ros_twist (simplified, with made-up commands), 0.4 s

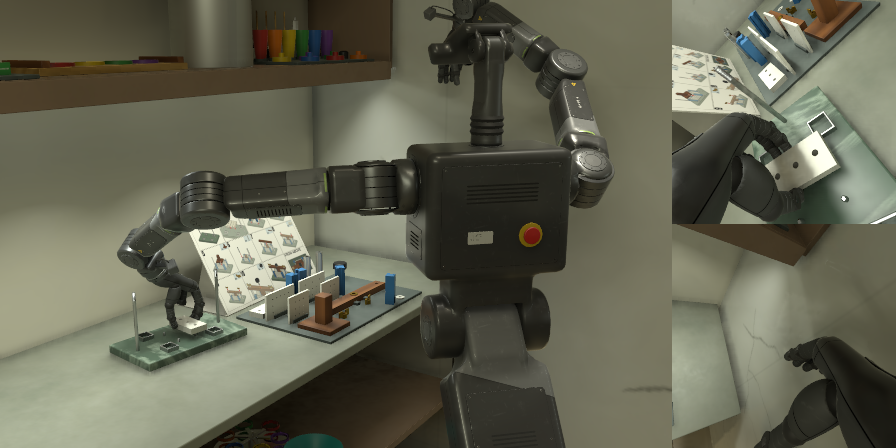R 566 -114 1407, 0 0 -100, 100 0 0, 96, tips 15 -12 123, 21 106 124, 4 106 125, -13 107 122, -28 104 102. L 323 611 871, 0 0 -100, -61 79 0, 41, tips 15 -19 124, 24 -74 125, 6 -75 125, -11 -42 56, -22 -42 51. Base. Camera -1399 559 1515, 96 -18 -24, -18 -98 -1

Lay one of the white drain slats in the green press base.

right_twist: {linear: {x: 0.000, y: 0.000, z: 0.000}, angular: {x: 0.00, y: 0.00, z: 0.00}}
right_gripper: {position: 0.096}
right_thumb: {thumb_x: 0.000, thumb_y: 0.000, thumb_z: 0.000}
right_index: {index_x: 0.000, index_y: 0.000, index_z: 0.000}
right_middle: {middle_x: 0.000, middle_y: 0.000, middle_z: 0.000}
right_ring: {ring_x: 0.000, ring_y: 0.000, ring_z: 0.000}
right_little: {little_x: 0.000, little_y: 0.000, little_z: 0.000}
left_twist: {linear: {x: 0.000, y: 0.001, z: -0.027}, angular: {x: 0.00, y: 0.00, z: 0.00}}
left_gripper: {position: 0.026}
left_thumb: {thumb_x: 0.000, thumb_y: 0.000, thumb_z: 0.000}
left_index: {index_x: 0.000, index_y: 0.000, index_z: 0.000}
left_middle: {middle_x: 0.000, middle_y: 0.000, middle_z: 0.000}
left_ring: {ring_x: 0.000, ring_y: 0.000, ring_z: 0.000}
left_little: {little_x: 0.000, little_y: 0.000, little_z: 0.000}
cmd_vel: {linear: {x: 0.000, y: 0.000}, angular: {z: 0.000}}
